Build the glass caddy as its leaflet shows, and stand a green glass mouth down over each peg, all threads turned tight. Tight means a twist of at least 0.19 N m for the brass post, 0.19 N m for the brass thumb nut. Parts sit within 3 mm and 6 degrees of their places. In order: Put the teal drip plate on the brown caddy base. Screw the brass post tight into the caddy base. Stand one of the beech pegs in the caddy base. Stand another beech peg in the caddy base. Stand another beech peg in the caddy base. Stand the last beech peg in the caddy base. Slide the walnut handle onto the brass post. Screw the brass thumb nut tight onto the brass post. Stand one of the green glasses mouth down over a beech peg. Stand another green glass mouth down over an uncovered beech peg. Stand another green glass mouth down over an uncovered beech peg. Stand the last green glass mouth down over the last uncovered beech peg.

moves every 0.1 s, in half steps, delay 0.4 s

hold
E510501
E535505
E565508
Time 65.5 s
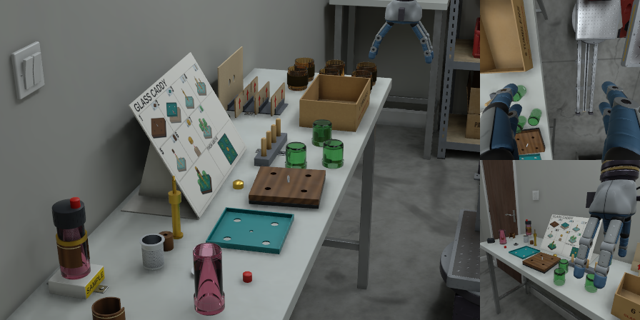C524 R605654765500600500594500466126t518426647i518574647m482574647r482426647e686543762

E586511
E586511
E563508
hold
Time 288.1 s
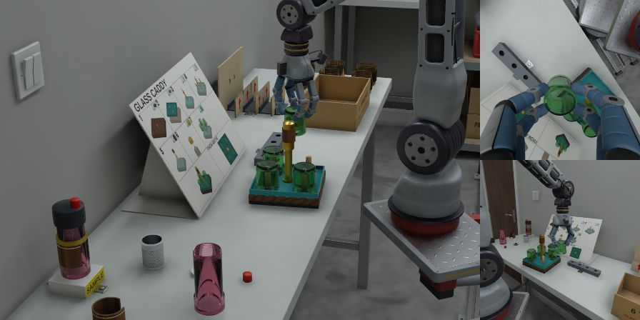C524 R532674713499600501555501416034t519475646i518525646m482527646r482474646e605570668

R503524483
hold
R500502500
hold
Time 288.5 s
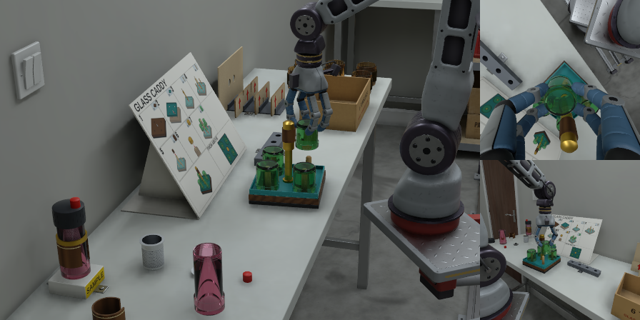C524 R537676695499600501555501416034t519475646i518525646m482527646r482474646e617571664

hold
R500516500
R498534502
R500544502
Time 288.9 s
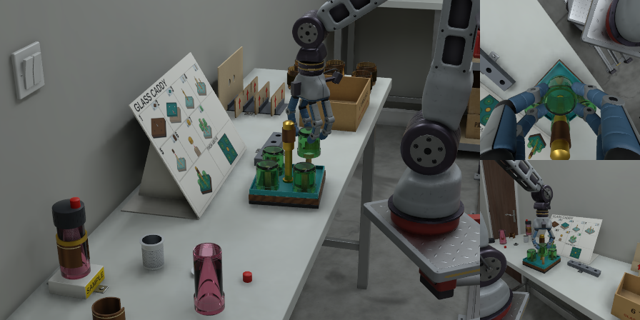C524 R537679693500600500555500416034t519475646i518525646m482527646r482474646e616571665

R500544500
R500542500
R500534500
R500522500
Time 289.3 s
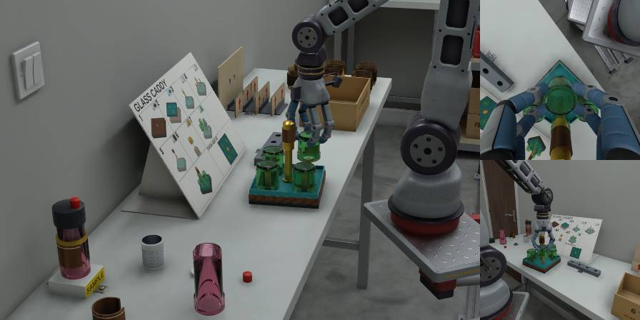C524 R537683693500600500555500416034t519475646i518525646m482527646r482474646e614570665

R500512500
R500506500
hold
hold
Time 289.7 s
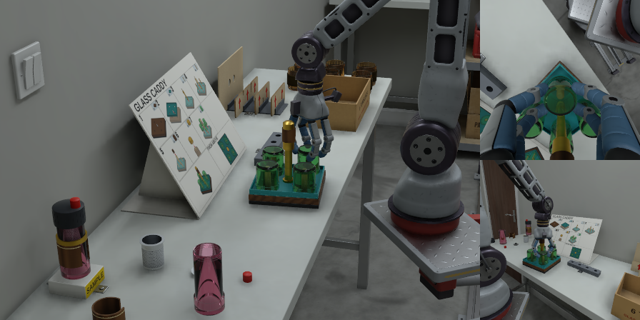C524 R537692693500600500555500416034t519475646i518525646m482527646r482474646e608570668

R500500500
hold
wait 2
R500500500
hold
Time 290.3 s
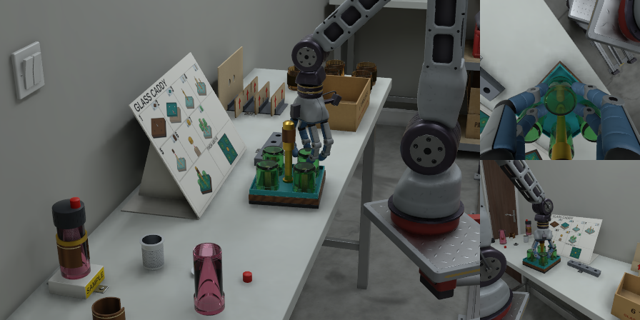C524 R537693693499600500555500416034t519475646i518525646m482527646r482474646e607570668

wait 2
Rt500506498i500490497m500488496r500511497
Rt500502499i500497499m500496499r500503499
Rt500499500i500501500m500501500r500499500
hold
Ri500501500m500501500
Rt500499500i500501500m500501500r500499500
Rt500497500i500503500m500503500r500497500
Rt500491500i500508500m500508500r500492500
Rt500490500i500510500m500509500r500491500
Ri500507500m500505500r500494500
hold
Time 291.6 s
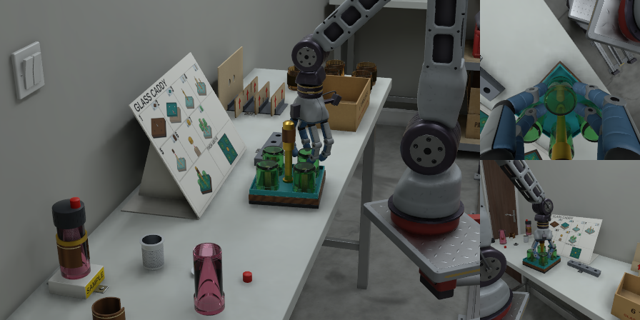C524 R537693693499600500555500416039t519473646i518528646m482529646r482471646e607570668

hold
R500496500
R500478500t500500501
R500456500
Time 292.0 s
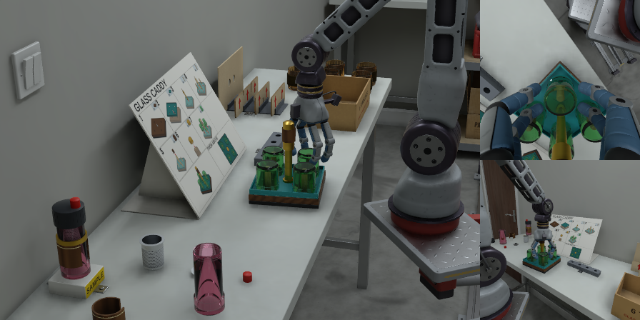C524 R537693693499600500555500416058t519463646i518537646m482537646r482463646e607570668

R500434500
R502418502
R506406507
R510404520
R521414543
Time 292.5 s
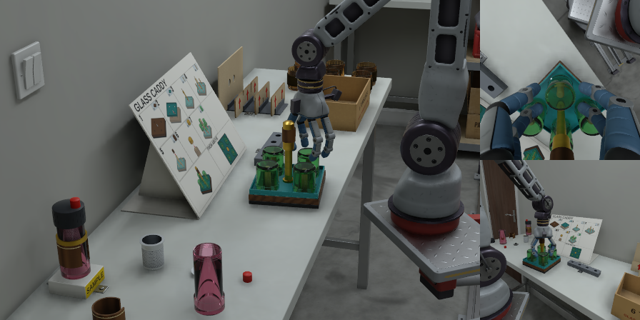C524 R537688693499600500555500416058t519463647i518537646m482537646r482463646e610570667

R529430562
R531448565
R525466554
R514484530
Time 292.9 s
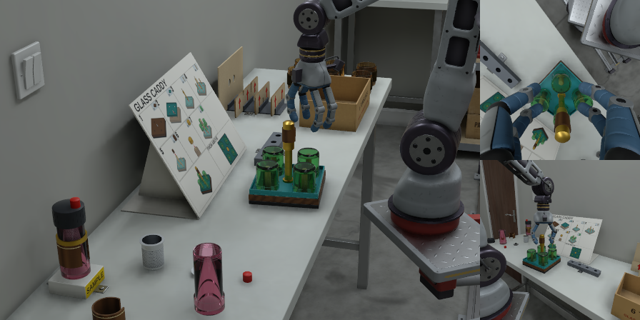C524 R538669695499600500555501416058t519463647i518537646m482537646r482463646e621572662

R504496509
R500500502
hold
hold
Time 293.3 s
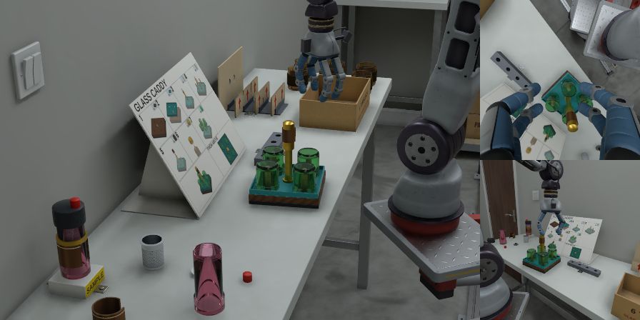C524 R545657708499600500555500416058t519463647i518537646m482537646r482463646e622572657

hold
hold
hold
hold
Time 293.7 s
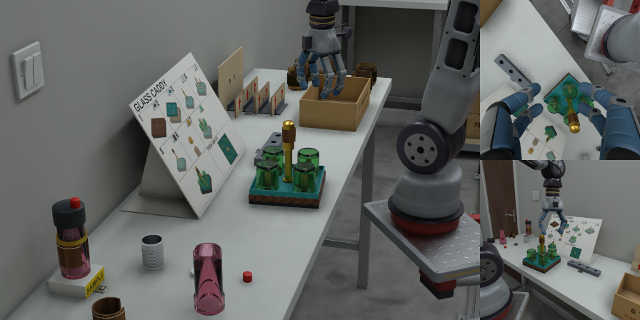C524 R545657709500600500555500416058t519463647i518537646m482537646r482463646e622572657

hold
hold
hold
hold
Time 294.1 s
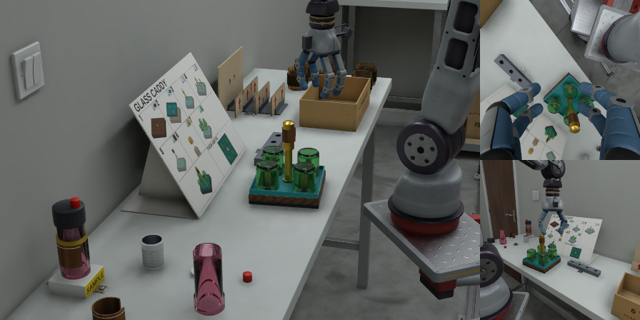C524 R545657709500600500555500416058t519463647i518537646m482537646r482463646e622572657

done
